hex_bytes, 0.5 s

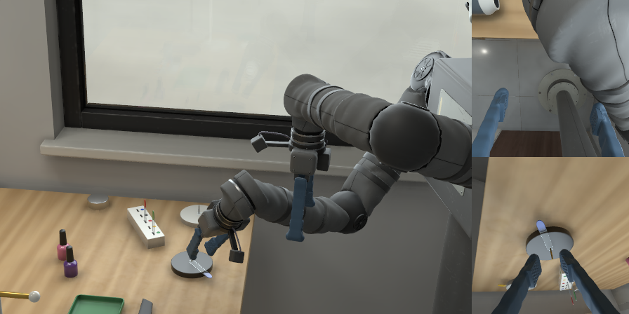R -45 944 1475, -34 82 46, -85 -7 -52, 30. L 154 769 1329, 0 100 0, 24 0 97, 124. Camera 1012, 1 43 90, 100 -3 0

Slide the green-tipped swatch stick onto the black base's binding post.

61B81672E7B48D0C91C2D800800800800800800000
